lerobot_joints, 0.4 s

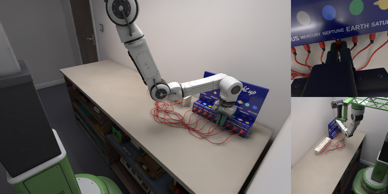R joints 41 18 -8 84 5 -99 -33, 701 -326 49, 6 0 -100, 1 -100 0, 10. Torso joints 586. Base. Camera -31 -548 576, 57 66 -50, 76 -65 0
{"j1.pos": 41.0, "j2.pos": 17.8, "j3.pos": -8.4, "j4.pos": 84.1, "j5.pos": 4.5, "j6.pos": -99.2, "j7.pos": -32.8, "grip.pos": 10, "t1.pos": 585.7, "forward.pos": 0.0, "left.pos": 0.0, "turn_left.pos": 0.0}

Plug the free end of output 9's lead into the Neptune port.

{"j1.pos": 39.8, "j2.pos": 19.3, "j3.pos": -8.5, "j4.pos": 82.2, "j5.pos": 5.6, "j6.pos": -96.7, "j7.pos": -31.3, "grip.pos": 0, "t1.pos": 585.7, "forward.pos": -0.1, "left.pos": 0.0, "turn_left.pos": 0.0}
